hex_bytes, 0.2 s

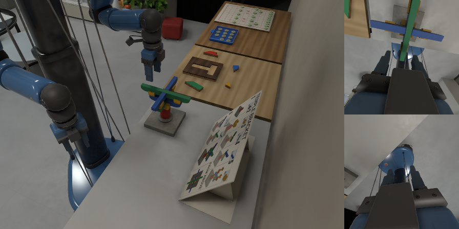R -307 663 486, 0 100 0, -81 0 -59, 46. L -66 588 802, 0 100 1, -40 1 -92, 59. Base. Camera 842, 1 72 70, 100 -2 0

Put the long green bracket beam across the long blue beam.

done
